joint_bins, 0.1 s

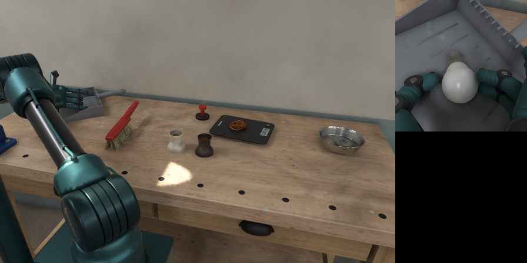R joints -57 60 61 55 21 103, 660 512 25, 80 -19 -58, -4 -97 25, 49, tips 0 -39 137, 35 81 144, 12 26 131, -12 29 132, -35 81 143. Camera -395 -315 562, 85 22 -48, 25 -97 0

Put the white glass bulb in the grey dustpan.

128 128 128 128 128 128 127 128 129 128 128 130 127 128 128 128 128 129 128 128 133 125
